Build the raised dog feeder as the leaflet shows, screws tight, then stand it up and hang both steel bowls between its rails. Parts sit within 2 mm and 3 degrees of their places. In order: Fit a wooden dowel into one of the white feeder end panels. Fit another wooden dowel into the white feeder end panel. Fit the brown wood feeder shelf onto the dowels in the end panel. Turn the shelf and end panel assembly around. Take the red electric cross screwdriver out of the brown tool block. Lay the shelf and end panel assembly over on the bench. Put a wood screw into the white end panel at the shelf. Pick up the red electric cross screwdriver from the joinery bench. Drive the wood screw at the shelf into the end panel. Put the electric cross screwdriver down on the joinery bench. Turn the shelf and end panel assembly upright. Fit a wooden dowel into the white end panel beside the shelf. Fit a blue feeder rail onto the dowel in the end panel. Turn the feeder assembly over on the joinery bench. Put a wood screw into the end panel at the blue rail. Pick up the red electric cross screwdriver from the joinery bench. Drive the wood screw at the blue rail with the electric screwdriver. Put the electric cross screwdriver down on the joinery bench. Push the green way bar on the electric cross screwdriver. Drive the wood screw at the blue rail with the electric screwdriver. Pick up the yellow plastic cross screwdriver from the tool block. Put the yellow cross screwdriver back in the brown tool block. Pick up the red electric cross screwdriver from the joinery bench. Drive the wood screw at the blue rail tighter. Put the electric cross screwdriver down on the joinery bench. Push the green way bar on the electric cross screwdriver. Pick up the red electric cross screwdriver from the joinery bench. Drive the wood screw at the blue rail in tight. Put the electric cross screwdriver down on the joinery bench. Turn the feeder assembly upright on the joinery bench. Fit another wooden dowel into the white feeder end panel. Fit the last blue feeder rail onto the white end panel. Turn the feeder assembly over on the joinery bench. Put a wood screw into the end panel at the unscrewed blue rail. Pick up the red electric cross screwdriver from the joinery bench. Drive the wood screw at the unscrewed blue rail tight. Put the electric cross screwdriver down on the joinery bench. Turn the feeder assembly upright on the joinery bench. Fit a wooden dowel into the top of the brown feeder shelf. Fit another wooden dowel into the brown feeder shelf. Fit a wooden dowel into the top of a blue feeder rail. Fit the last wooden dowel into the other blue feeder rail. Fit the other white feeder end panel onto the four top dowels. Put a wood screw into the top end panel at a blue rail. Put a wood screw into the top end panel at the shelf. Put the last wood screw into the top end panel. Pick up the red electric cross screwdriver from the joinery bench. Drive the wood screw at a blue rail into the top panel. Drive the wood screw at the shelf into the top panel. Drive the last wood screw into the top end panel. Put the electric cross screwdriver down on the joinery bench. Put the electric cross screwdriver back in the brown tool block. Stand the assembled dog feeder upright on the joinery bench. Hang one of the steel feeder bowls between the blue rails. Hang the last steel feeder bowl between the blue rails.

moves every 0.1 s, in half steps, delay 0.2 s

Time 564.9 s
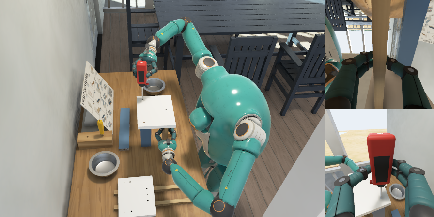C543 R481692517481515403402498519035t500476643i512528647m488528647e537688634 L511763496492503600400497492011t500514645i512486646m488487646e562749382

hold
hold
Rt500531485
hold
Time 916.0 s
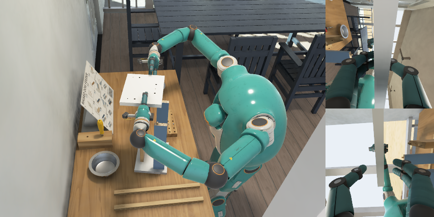C543 R492696518495500400500600500060t500461645i512538647m488538647e545699631 L486696480506500600500400500011t500514644i512486646m488486646e550708392

R499500468e481496484
R499500478e487498489
R500500490
R500498497
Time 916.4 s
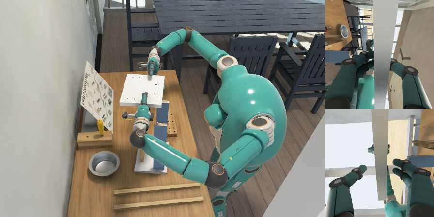C543 R492695510495500400500600500060t500461645i512538647m488538647e542699628 L486696480506500600500400500011t500514644i512486646m488486646e550708392

hold
hold
L500498500
Rt500504500i500496500m500496500
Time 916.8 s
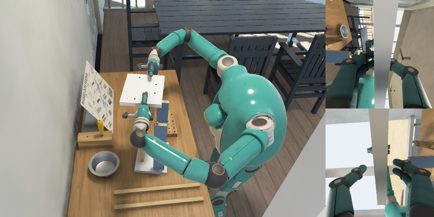C543 R491696509494500400500600500060t500461645i512538647m488538647e541699627 L486696480506500600500400500011t500514644i512486646m488486646e550708392

Rt500505500i500495500m500495500
Rt500505500i500495500m500495500
Rt500505500i500495500m500495500
Rt500505500i500495500m500495500
Rt500505500i500495500m500495500
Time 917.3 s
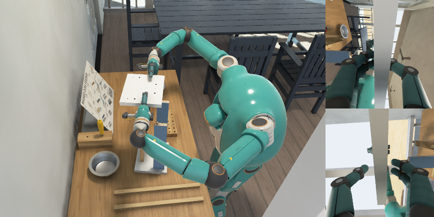C543 R491696509494500400500600500050t500466645i512533647m488533647e541699627 L486696480506500600500400500011t500514644i512486646m488486646e550708392

Rt500505500i500495500m500495500
Rt500505500i500495500m500495500
Rt500505500i500495500m500495500
Rt500505500i500495500m500495500
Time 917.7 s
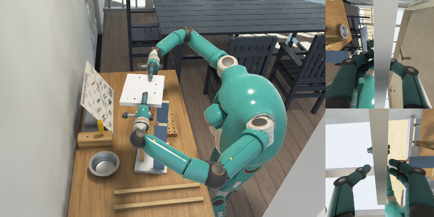C543 R491696509494500400500600500039t500472645i512528647m488528647e541699627 L486696480506500600500400500011t500514644i512486646m488486646e550708392

Rt500505500i500495500m500495500
Rt500505500i500495500m500495500
Rt500505500i500495500m500495500
Rt500505500i500495500m500495500
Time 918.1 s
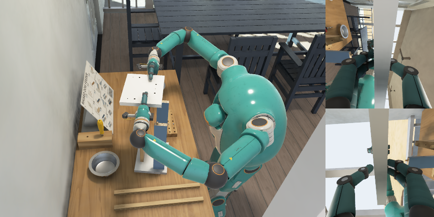C543 R491696509494500400500600500026t500478645i512521647m488521647e541699627 L486696480506500600500400500011t500514644i512486646m488486646e550708392

Rt500505500i500495500m500495500
Rt500505500i500495500m500495500
Rt500505500i500494500m500495500
Rt500506498i500494498m500495498
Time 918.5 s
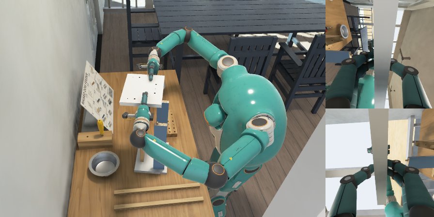C543 R491696509494500400500600500015t500484646i512516647m488516647e541699627 L486696480506500600500400500011t500514644i512486646m488486646e550708392

Rt500521490i500484493m500484493
Rt500533479i500474486m500474486
Rt500536476i500471484m500471485
Rt500536476i500470484m500471485
hold
Rt500535477
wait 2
R500498500
hold
R498498501498500494500 L500498500501500494500
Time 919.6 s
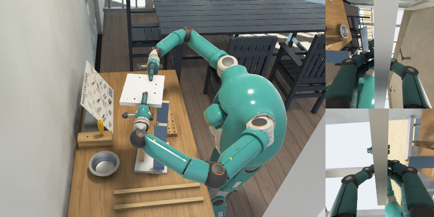C543 R491696509494500400500600500011t500486645i512514646m488514646e541699627 L486696480506500600500400500011t500514644i512486646m488486646e550708392

R497498502498500484500 L497500500501500484500
R494496505498500470500 L494500502500500470500e496486505
R491496504496502458500 L491502504498500457500
R489496505496502451500 L489500505498500450500
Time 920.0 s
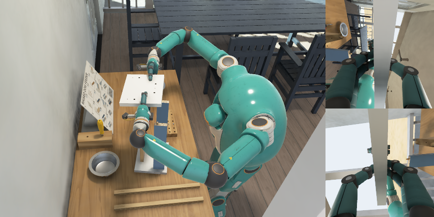C543 R491695509495500400509600500011t500486645i512514646m488514646e540698627 L486696480506500600492400500011t500514644i512486646m488486646e550708392

R488496507497500445500 L489504505497500445500
R489494505496500444500 L491500504497502445500
R491494504496500444500 L494498502499502444500
R492492503496500444500e502480496 L497500502497500445500
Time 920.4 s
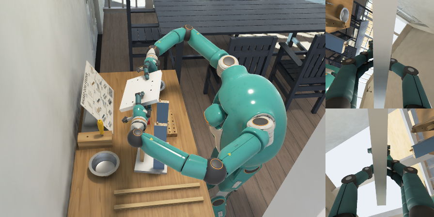C543 R488694510494500400545589498011t500486645i512514646m488514646e541696626 L484697481506500600454411503011t500514644i512486646m488486646e549704394

R494492502496502444500e505476496 L500498500497500445500
R496492501497502445500 L500498500497500445500
R496494501495502446500 L499498498497500445500
R493496500494502445500 L499500498496500444500
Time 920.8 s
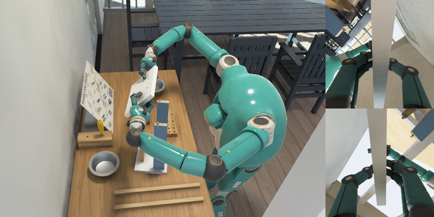C543 R487693511494500400578562496011t500486645i512514646m488514646e541691625 L483696481506499600422437504011t500514644i512486646m488486646e548702395

R491496502496500444500 L500498500496500444500e502478503
R492494503496500444500 L500498500497500445500
R494496502497502445500 L502498499497500445500
R497500502497502445500 L504502499496500444500
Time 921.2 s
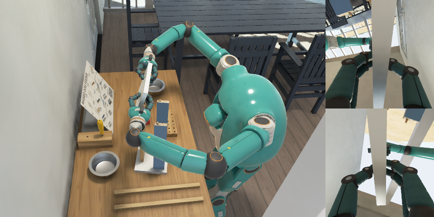C543 R485692511495500400597525495011t500486645i512514646m488514646e540689623 L483696482506500600403475505011t500514644i512486646m488486646e549698396

R500498503496502444500 L507498500496502444500
R502498503496502444500 L511500502497502445500
R505502504497502445500e507484500 L514500502497500445500
R508506504497502445500 L516504501496500444500e512478493
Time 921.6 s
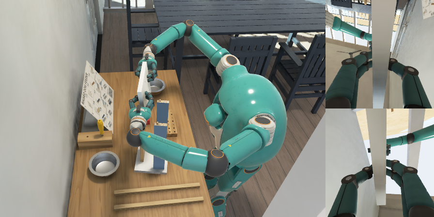C543 R485692511495500400598483495011t500486645i512514646m488514646e541686623 L483696482506499600402517506011t500514644i512486646m488486646e549695396

R510512503497502445500 L516510501497500445500
R508522504496500444500 L516518501497502445500
R508534504496500444500 L514530502496502444500
R508540504497502445500 L513536501496502444500
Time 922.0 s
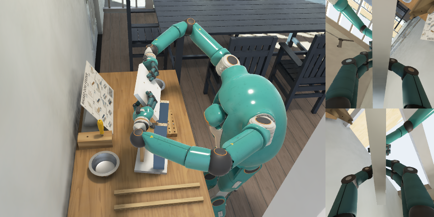C543 R487694511495500400583445495011t500486645i512514646m488514646e542684623 L486698482505499600417556505011t500514644i512486646m488486646e551692395

R510542503499502444500e501502502 L516536501496500444500
R512544503497500442500 L516538501497500445500
R512546503496500444500 L516540501497502445500
R510550503497502445500 L516546501496502444500e500498500
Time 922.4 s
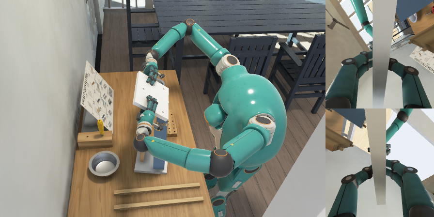C543 R488703512495500400553415497011t500486645i512514646m488514646e542685623 L489706483505499600447585503011t500514644i512486646m488486646e552692394

R512550503498502447500 L516544501495502446500
R512544503497500452500e496502498 L513536501496500454500
R510534503497500462500 L510530500497500462500
R506522501501500477500 L506518498498500477500
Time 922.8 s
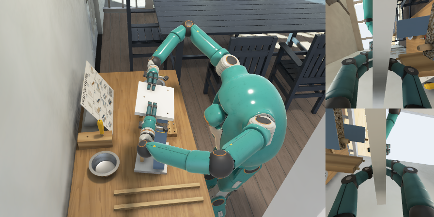C543 R491714513494500400511401500011t500486645i512514646m488514646e541687623 L493716483505499600489599501011t500514644i512486646m488486646e553692393

R503510500500500490500 L503508498498502491500
L502502499499502498500
hold
hold
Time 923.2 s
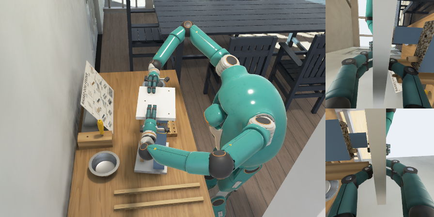C543 R492717512495500400500400500011t500486645i512514646m488514646e540687623 L493719483506499600500600501011t500514644i512486646m488486646e553693393

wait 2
R497502500500502500500 L498500497
R495504496 L494502495500502500500
R490508493500504500500 L488504491500504500500
R485512489500506500500 L485506489498506501500
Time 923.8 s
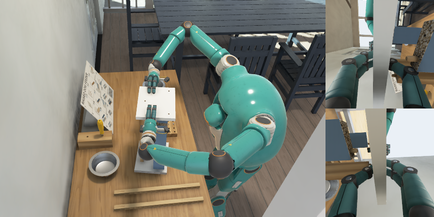C543 R492717512494499400500400500011t500486645i512514646m488514646e540688623 L493719483506499600500600501011t500514644i512486646m488486646e552693393

R488516491500506500500 L484508492498506501500
R494518495500506500500 L487510492
R496516498 L492510496500502500500
R499512498 L498512497500502500500
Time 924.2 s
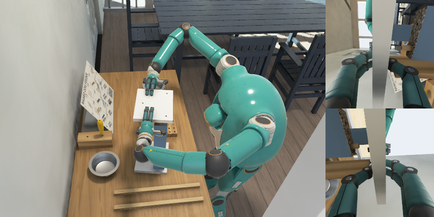C543 R489720510491499400500400501011t500486645i512514646m488514646e538690622 L490720481509500600499600500011t500514644i512486646m488486646e550695395

R500508500 L499510498
L499506498
hold
hold
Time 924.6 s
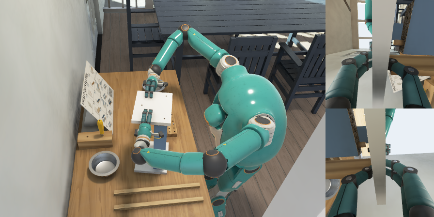C543 R489723510490499401500400501011t500486645i512514646m488514646e537692621 L489723480510500600499600500011t500514644i512486646m488486646e548697396

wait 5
R500500503 L502500499
R500502503 L502502499
R500504503 L500504500
R500504503502500499500 L500504500500500497500
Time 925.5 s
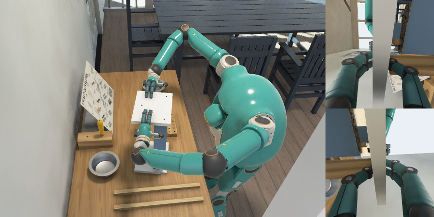C543 R489723510490499401500400501011t500486645i512514646m488514646e537692621 L489724480510500600499600500011t500514644i512486646m488486646e548697396

R500504503 L500504500
R500506503 L502506499
R501508502 L502506499t500466479i500530483m500529485
R501508502 L502506499
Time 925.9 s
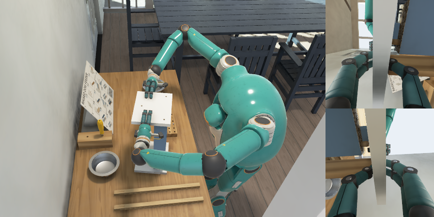C543 R489724510490499401500400501011t500486645i512514646m488514646e537692621 L489725481510500600500600500011t500514644i512486646m488486646e548698397

R501508502 L502508499
R500508500 L502508499
R498508501 L499508498
R498508501 L499508498
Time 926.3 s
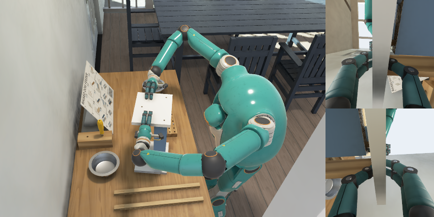C543 R489725510490499401500400501011t500486645i512514646m488514646e537693621 L489726481510500600500600500011t500514644i512486646m488486646e548698397

R498508501502500499500 L499508498
hold
hold
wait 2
R498508501 L499510498
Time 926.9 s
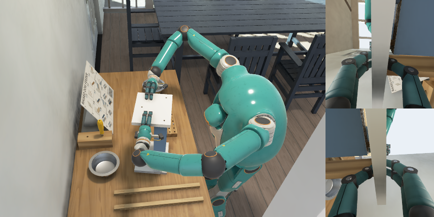C543 R489726510490499401500400501011t500486645i512514646m488514646e536693621 L489727481510499600500600501011t500514644i512486646m488486646e547699397

R498512501 L499512498
R498516501 L499518498
R498522501 L499524498
R498528501 L499528498
R498532501t500533478m500469484 L499532498t500469481i500533482m500532484
